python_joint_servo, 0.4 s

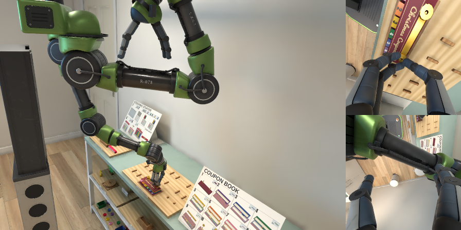R joints 29 78 129 20 115 -14, 232 -344 1628, 0 0 -100, 100 0 0, 126, tips 0 -75 146, 12 74 147, -12 74 147. L joints -40 12 65 -38 -66 -99, 470 -34 867, -5 -2 -100, 88 48 -5, 0, tips 0 7 141, 12 -14 146, -12 -4 144. Torso joints 828. Base. Camera -65 -999 1707, 50 79 -35, 86 -51 6
right.servo_j([0.501, 1.364, 2.256, 0.349, 2.003, -0.245])
right.gripper.move(0.126)
right.move_thumb(0.000, -0.075, 0.146)
right.move_index(0.012, 0.074, 0.147)
right.move_middle(-0.012, 0.074, 0.147)
left.servo_j([-0.696, 0.209, 1.127, -0.657, -1.160, -1.730])
left.gripper.move(0.000)
left.move_thumb(0.000, 0.007, 0.141)
left.move_index(0.012, -0.014, 0.146)
left.move_middle(-0.012, -0.004, 0.144)
torso.move(0.828)
base.move(0.000, 0.000, 0.000)

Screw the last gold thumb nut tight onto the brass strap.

right.servo_j([0.498, 1.364, 2.254, 0.347, 2.004, -0.242])
left.servo_j([-0.682, 0.172, 1.164, -0.623, -1.030, -1.922])
left.move_thumb(0.000, -0.009, 0.133)
left.move_index(0.012, 0.008, 0.137)
left.move_middle(-0.012, 0.006, 0.137)
base.move(0.000, 0.000, 0.001)
